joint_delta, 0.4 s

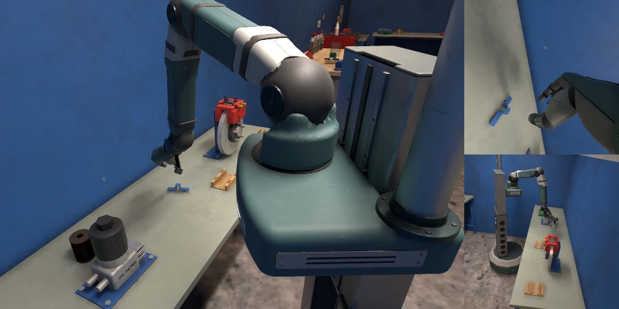R joints 54 64 104 -39 -52, 395 -486 141, -16 -59 -79, 97 -26 0, 20, tips 15 22 124, 15 71 126, 7 43 74. Torso joints 809. Base. Camera 165 453 671, 0 -89 -46, -100 1 -1

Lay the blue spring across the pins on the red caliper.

R542620368508497501t500500500i500500500m500500500 B500500500
